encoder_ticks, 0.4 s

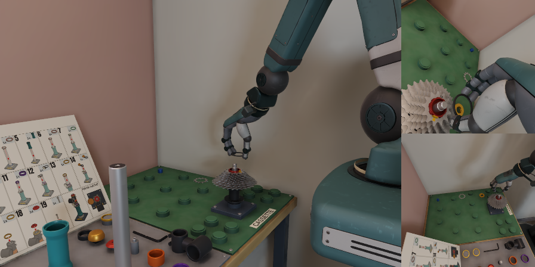R joints 22 7 141 -7 -10, 448 -145 165, -1 -11 -99, 97 -24 1, 36, tips 15 21 124, 21 71 125, 4 72 125. Torso joints 646. Base. Camera 4 632 405, 58 -79 -20, -81 -59 -1
2296,2133,3654,1971,1931,36,15,21,124,21,71,125,4,72,125,646,0,0,2048

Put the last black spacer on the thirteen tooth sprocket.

2266,2176,3674,1910,1934,21,15,26,123,21,68,125,4,70,125,646,0,0,2048
